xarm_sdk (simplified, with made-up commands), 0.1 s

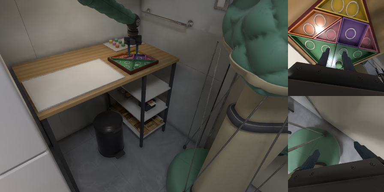R 22 -272 448, 40 -1 -92, -4 -100 -1, 110. L 486 534 922, 0 0 -100, -8 -100 0, 40. Base. Camera -589 511 1405, 79 -5 -62, -3 -100 4
right.set_servo_cartesian([22.2, -271.9, 448.5, -179.3, -23.4, -2.6])
right.set_gripper_position(850)
left.set_servo_cartesian([486.4, 534.3, 921.7, 179.8, 0.2, -4.4])
left.set_gripper_position(306)
base.move(0.0, 0.0, 0.0)

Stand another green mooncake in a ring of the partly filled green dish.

right.set_servo_cartesian([22.6, -271.9, 448.5, -179.3, -23.3, -2.6])
left.set_servo_cartesian([556.7, 555.0, 921.7, 180.0, 0.0, -4.4])
